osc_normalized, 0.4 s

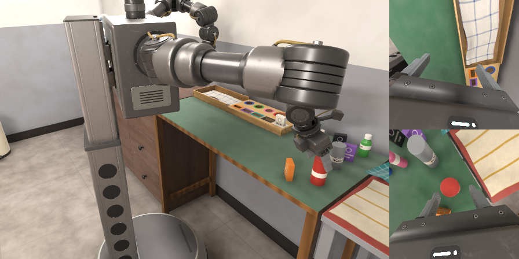R 486 -423 91, 47 -3 -88, -7 -100 0, 70. L 436 317 167, 1 0 -100, 99 -16 1, 110. Base. Camera -97 -956 547, 30 84 -44, 94 -34 -2

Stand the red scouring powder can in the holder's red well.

[0.103, 0.023, -0.142, 0.000, 0.000, 0.000, -0.27, 0.000, 0.000, 0.000, 0.000, 0.000, 0.000, -1.00, 0.000, 0.000, 0.000]
